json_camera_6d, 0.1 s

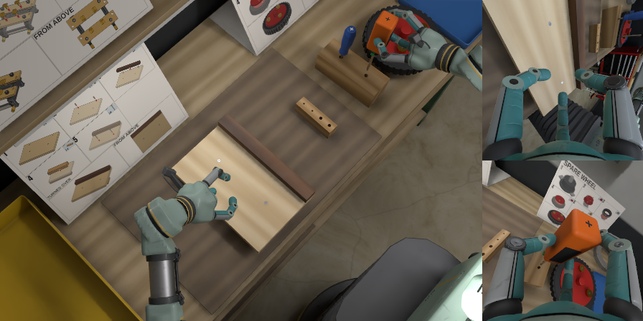R 330 -289 1277, -70 -42 58, 65 -71 28, 57, tips 0 -19 143, 34 30 148, -30 33 147. L -42 68 1254, 49 -21 84, 21 -91 -35, 45, tips 0 30 146, 26 -15 146, -26 -15 146. Base. Camera 1345, 0 -37 -93
{"right": {"position": [0.330, -0.289, 1.277], "rotation": [-0.295, -0.567, -0.769, 0.648, -0.710, 0.275], "gripper": 0.057, "thumb": [0.000, -0.019, 0.143], "index": [0.034, 0.030, 0.148], "middle": [-0.030, 0.033, 0.147]}, "left": {"position": [-0.042, 0.068, 1.254], "rotation": [-0.844, -0.351, 0.406, 0.212, -0.913, -0.349], "gripper": 0.045, "thumb": [0.000, 0.030, 0.146], "index": [0.026, -0.015, 0.146], "middle": [-0.026, -0.015, 0.146]}, "base": [0.000, 0.000, 0.000]}

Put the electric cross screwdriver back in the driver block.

{"right": {"position": [0.332, -0.285, 1.285], "rotation": [-0.295, -0.566, -0.770, 0.648, -0.711, 0.275], "gripper": 0.043, "thumb": [0.000, 0.009, 0.124], "index": [0.023, 0.009, 0.145], "middle": [-0.023, 0.011, 0.145]}, "left": {"position": [-0.042, 0.069, 1.254], "rotation": [-0.844, -0.351, 0.406, 0.211, -0.912, -0.350], "gripper": 0.045, "thumb": [0.000, 0.031, 0.146], "index": [0.027, -0.016, 0.146], "middle": [-0.027, -0.015, 0.146]}, "base": [0.000, 0.000, 0.000]}
